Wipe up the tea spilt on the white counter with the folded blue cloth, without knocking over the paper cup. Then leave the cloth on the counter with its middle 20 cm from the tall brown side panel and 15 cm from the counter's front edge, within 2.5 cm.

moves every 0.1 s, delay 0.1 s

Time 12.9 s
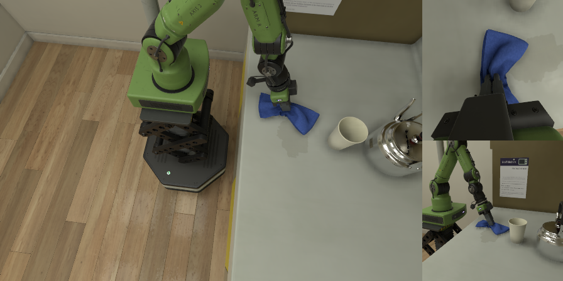C568 R568673356544590491482499402007e516561366

R504502533
R502502521
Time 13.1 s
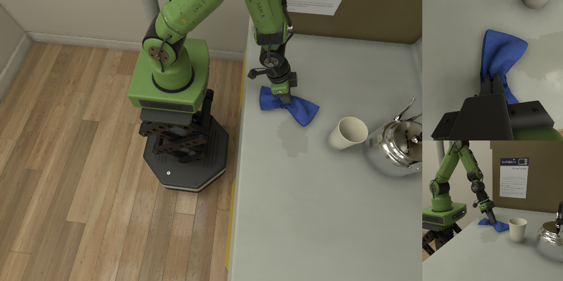C568 R569673363544590491482499402007e517561370

R501502509
hold
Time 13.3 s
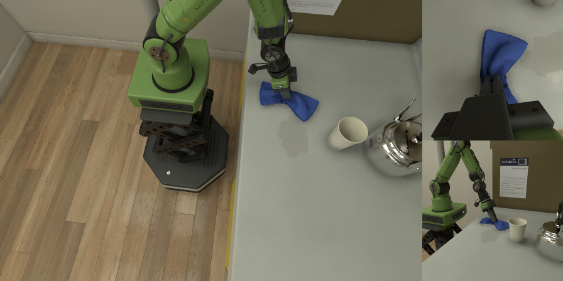C568 R569673365544590491482499402007e517561371

hold
R500494508
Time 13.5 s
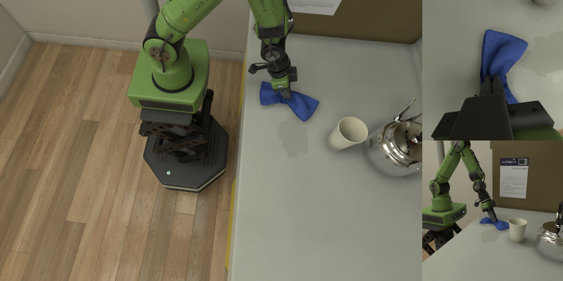C568 R569673365544590491482499402007e517561371

R501487516
R502484527
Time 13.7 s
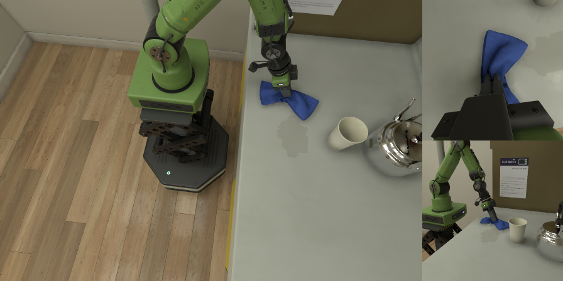C568 R570671368543590492482500402007e515560373

R502484536
R503490543
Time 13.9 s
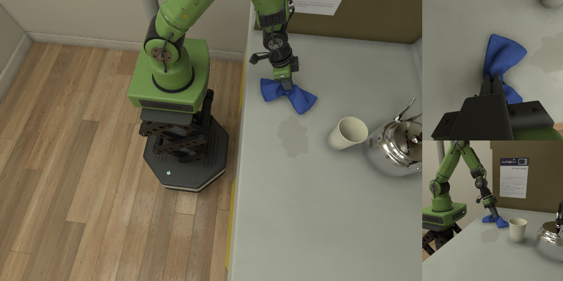C568 R570668376543590492483500402007e513558378

R503497544
R503503540e508506519
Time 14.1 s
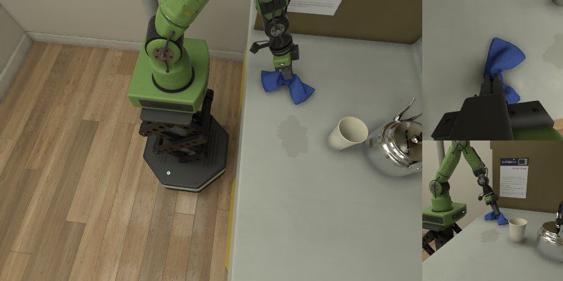C568 R571667386543590492482500402007e514558384

R502507535
R501510525
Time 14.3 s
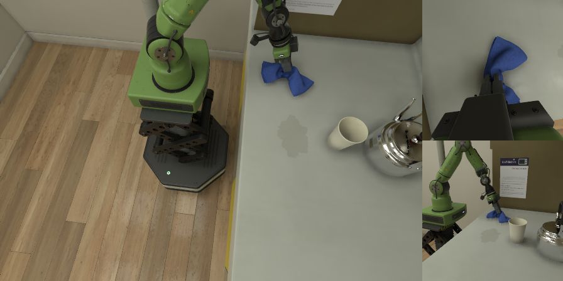C568 R572669393543590492482499402007e516560387

R500512515
R500507506
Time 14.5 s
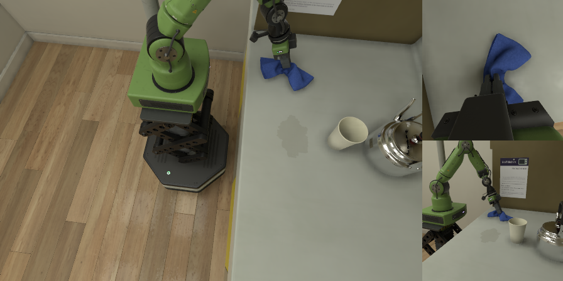C568 R572672397543590492482499402007e518562390

R499502501
hold
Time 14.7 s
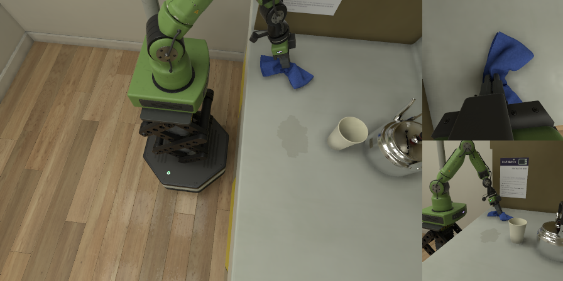C568 R572672398543590492482499402007e519563390

hold
R499500500501500500533
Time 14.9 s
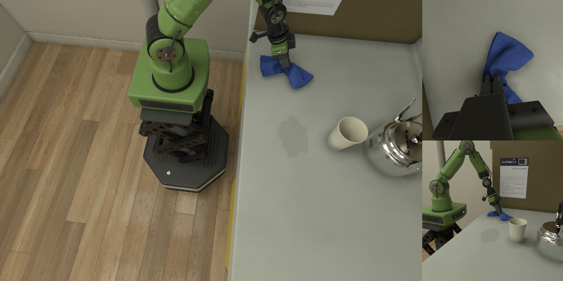C568 R572672398544590492482499402007e519563390

hold
hold
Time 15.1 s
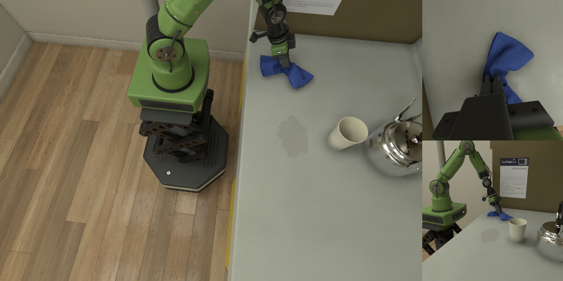C568 R572672398544590492482500402007e519563390

hold
hold
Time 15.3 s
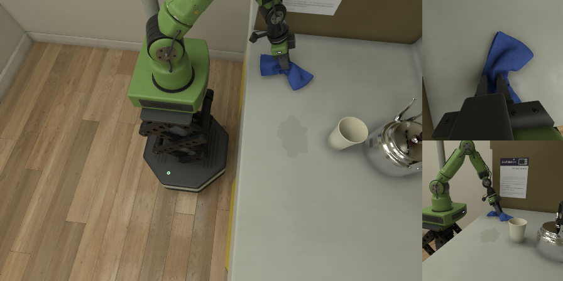C568 R572672398544590492482500402035e519563390

hold
R499497498500500500515
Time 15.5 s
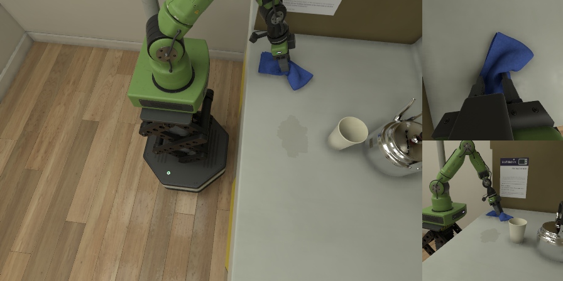C568 R572672398543590492482500402040e519563390

R499489499
R499480499500500500518
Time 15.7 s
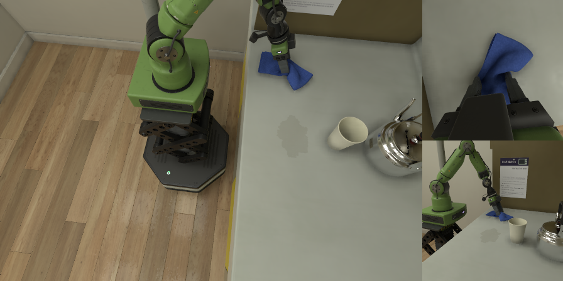C568 R572671398543590492482500402055e518562390

R497471499
R495465500500500500518
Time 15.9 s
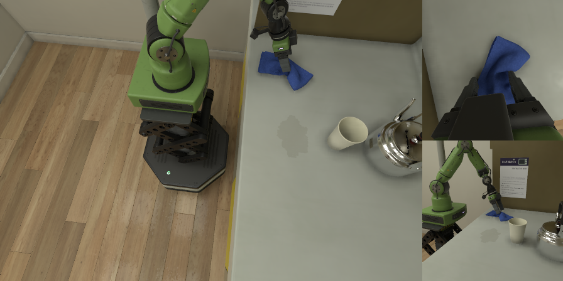C568 R572665398543590492482500402072e513558389

R493460500
R492459501500500500508
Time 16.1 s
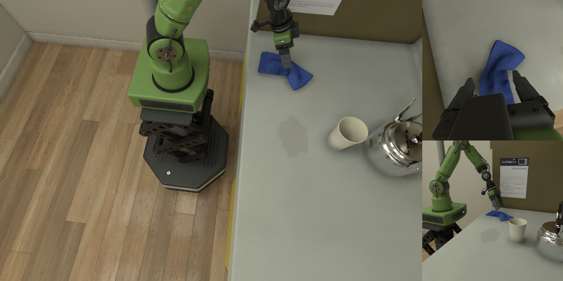C568 R570656398543590492482500402087e506554388

R493465501
R495474500
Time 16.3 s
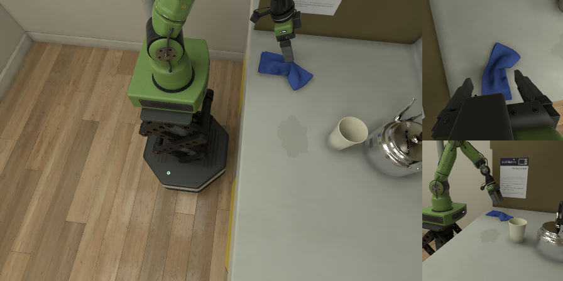C568 R569649398544590492482500402094e500551387

R497485499
hold
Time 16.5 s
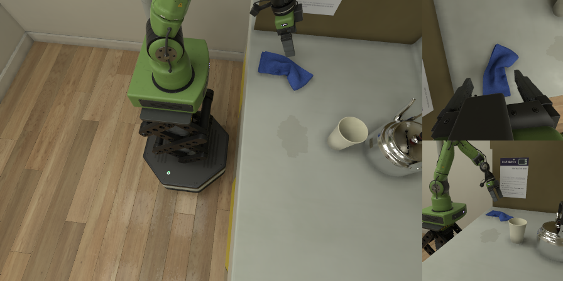C568 R568645398543590492482500402094e498550386

hold
hold
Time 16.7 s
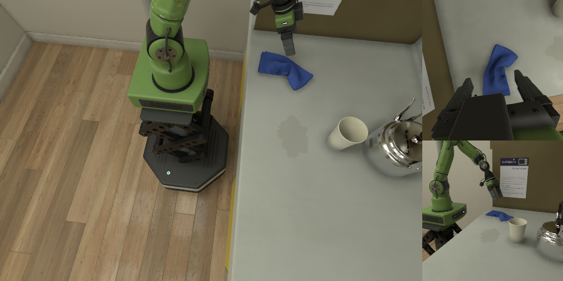C568 R568645398543590492482500402094e497550386

hold
hold
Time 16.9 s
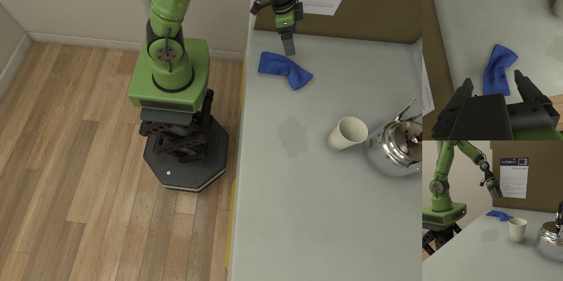C568 R568645398543590492482500402094e497550386

hold
hold
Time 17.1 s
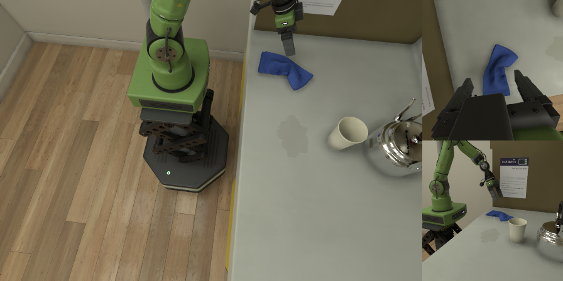C568 R568645398543590492482500402094e497550386

hold
hold
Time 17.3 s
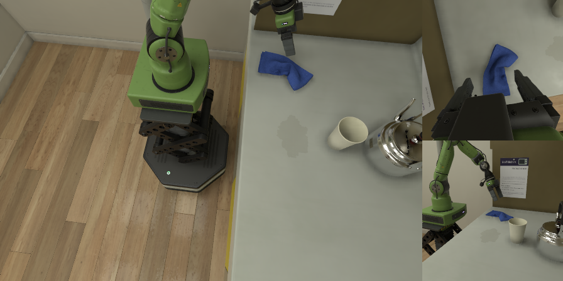C568 R568645398543590492482500402094e497550386

hold
hold
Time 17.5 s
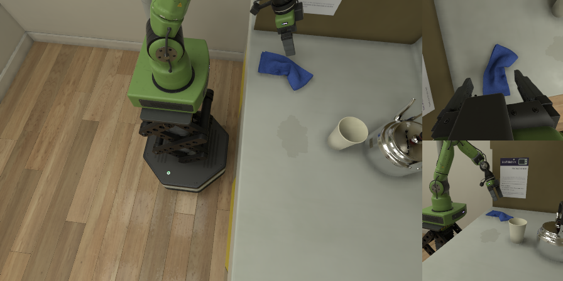C568 R568645398543590492482500402094e497550386

hold
hold
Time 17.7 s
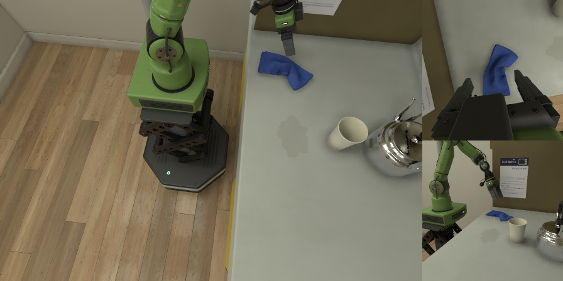C568 R568645398543590492482500402094e497550386

hold
hold
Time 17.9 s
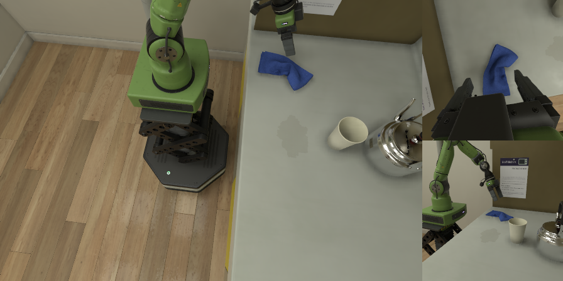C568 R568645398543590492482500402094e497550386

hold
hold
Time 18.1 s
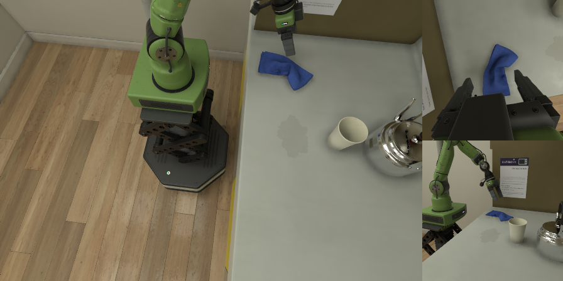C568 R568645398543590492482500402094e497550386

done
